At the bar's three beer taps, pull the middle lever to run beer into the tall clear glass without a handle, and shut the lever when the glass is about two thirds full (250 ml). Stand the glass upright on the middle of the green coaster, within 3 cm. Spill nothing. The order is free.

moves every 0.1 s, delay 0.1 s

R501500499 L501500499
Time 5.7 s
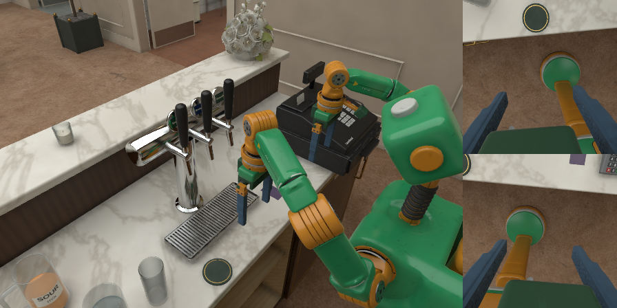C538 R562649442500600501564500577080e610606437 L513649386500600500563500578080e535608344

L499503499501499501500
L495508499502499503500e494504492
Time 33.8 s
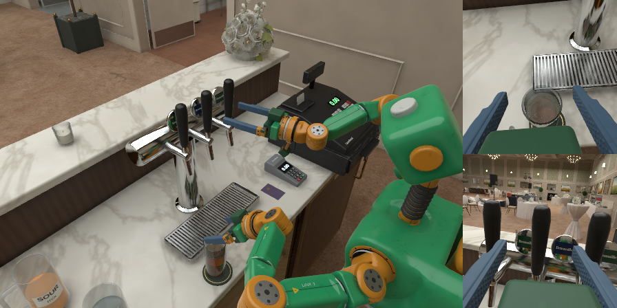C538 R499622451410498543543500590080e601614443 L491687403442567547563500578080e514641326

L501499501
L501499502
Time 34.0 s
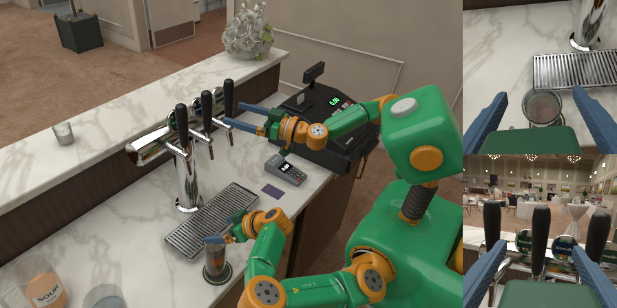C538 R499622451410498543543500590080e601614443 L491687403442567547563500578080e514641326

L501500502
hold
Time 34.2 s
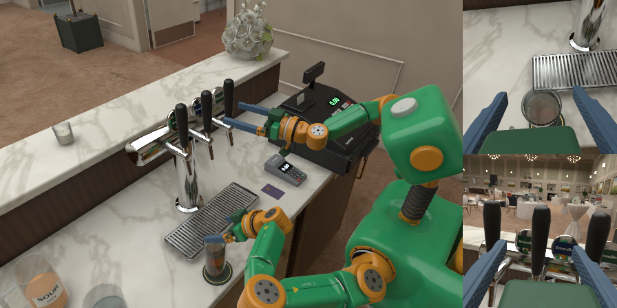C538 R499622451410498543543500590080e601614443 L491687404442567547563500578080e514641327

hold
hold
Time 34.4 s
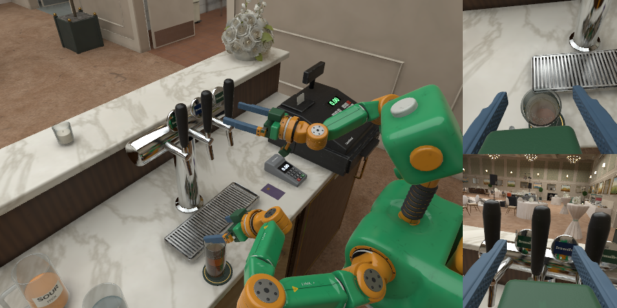C538 R499622451410498543543500590080e601614443 L491687404442567547563500578080e514641327

hold
hold
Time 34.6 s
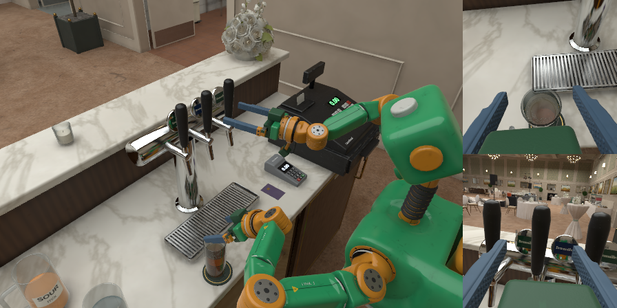C538 R499622451410498543543500590080e601614443 L491687404442567547563500578080e514641327

hold
hold
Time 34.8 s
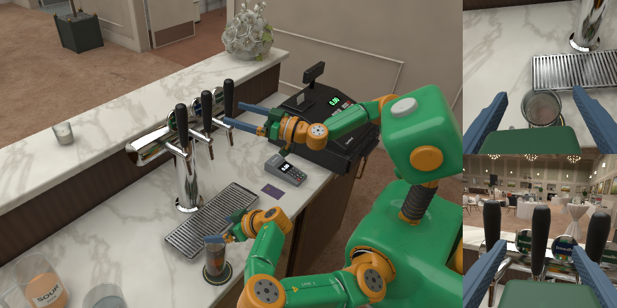C538 R499622451410498543543500590080e601614443 L491687404442567547563500578080e514641327

hold
hold
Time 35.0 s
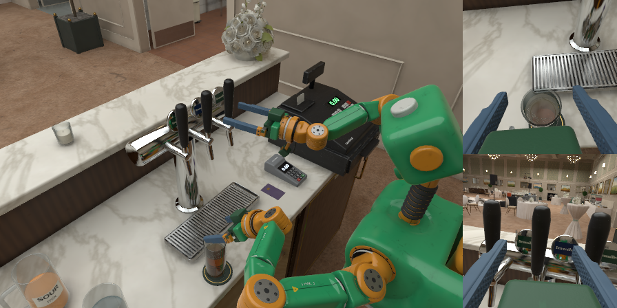C538 R499622451410498543543500590080e601614443 L491687404442567547563500578080e514641327

hold
hold
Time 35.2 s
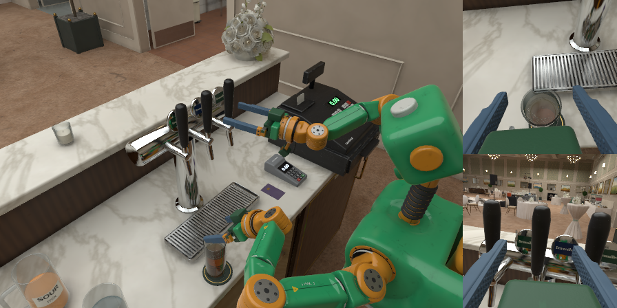C538 R499622451410498543543500590080e601614443 L491687404442567547563500578080e514641327

hold
hold
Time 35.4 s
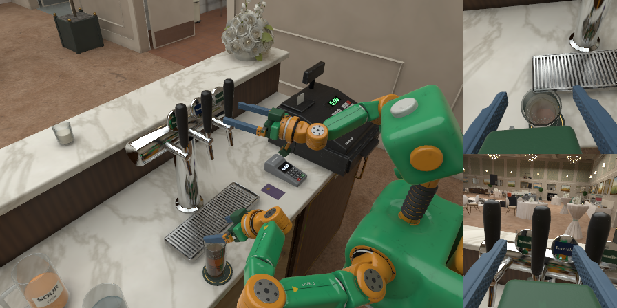C538 R499622451410498543543500590080e601614443 L491687404442567547563500578080e514641327

hold
hold
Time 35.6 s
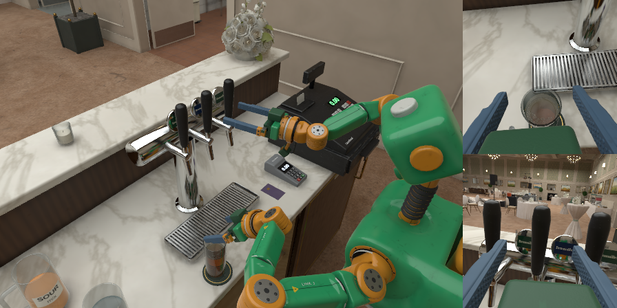C538 R499622451410498543543500590080e601614443 L491687404442567547563500578080e514641327

done
